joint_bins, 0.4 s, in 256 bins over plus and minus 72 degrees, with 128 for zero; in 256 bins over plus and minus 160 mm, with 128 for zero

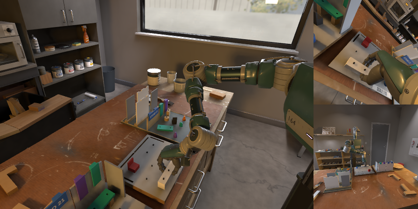R joints 78 32 -111 116 36 -91 123, 470 -72 62, 0 0 -100, 88 -48 0, 25, tips 15 27 124, 23 67 125, 6 67 125, -10 42 56, -22 42 51. Torso joints 799. Base. Camera 535 458 656, -2 -87 -49, -100 0 2

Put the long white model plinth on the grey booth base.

127 130 128 128 127 131 128 28 128 128 128 128 128 128 128 128 128 128 128 128 128 128 128 128 128 128 128
